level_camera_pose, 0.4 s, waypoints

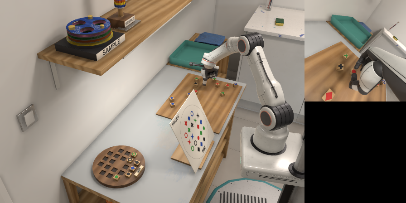R 345 1164 1761, -1 100 1, 27 -1 96, 8, tips 25 44 154, 25 85 157, 9 62 99, -14 57 88, -30 56 80. Base. Camera 1971, -1 60 80, 100 2 0
R586791690499600501527499596008t500500500i500500500m500500500r500500500l500500500 B500500500

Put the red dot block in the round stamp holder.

R586789690500600501527499596000t500503499i501497499m500500499r500501499l501500500
